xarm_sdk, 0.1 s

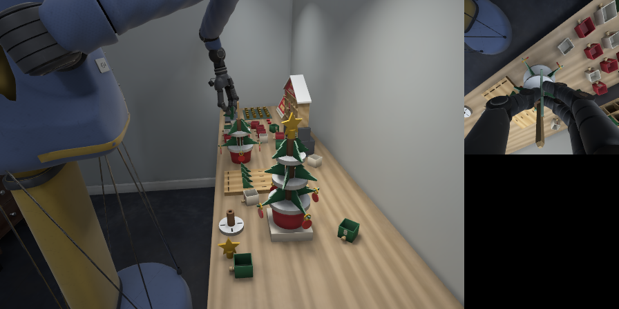R 614 250 259, 13 -9 -99, 76 65 4, 0, tips 0 -11 176, 15 9 178, -15 11 177. Base. Camera 356 -969 611, 18 88 -43, 97 -23 -6
arm.set_servo_cartesian([613.6, 250.3, 258.7, 177.7, 8.8, 130.0])
arm.set_gripper_position(0)
arm.move_thumb(0.0, -10.5, 175.5)
arm.move_index(15.2, 9.3, 177.7)
arm.move_middle(-15.2, 10.7, 177.4)
base.move(0.0, 0.0, 0.0)

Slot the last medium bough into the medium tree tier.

arm.set_servo_cartesian([620.8, 254.6, 244.4, 177.1, 8.7, 122.4])
arm.move_thumb(0.0, 7.1, 166.4)
arm.move_index(15.2, -6.0, 170.4)
arm.move_middle(-15.2, -4.7, 170.7)
